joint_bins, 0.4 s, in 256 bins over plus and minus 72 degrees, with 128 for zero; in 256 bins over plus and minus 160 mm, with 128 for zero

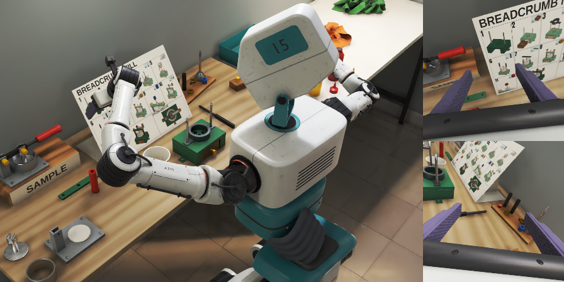R joints 20 69 2 90 -53 71 -68, 517 -350 172, 51 79 -34, 86 -47 18, 128. L joints 144 55 -121 105 -86 68 45, 562 285 253, 64 -3 -76, -5 -100 0, 88. Torso joints 229. Base. Camera -630 963 1231, 55 -54 -64, -69 -73 2

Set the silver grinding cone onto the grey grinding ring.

158 119 101 110 104 119 152 255 128 128 128 128 128 128 128 175 128 128 128 128
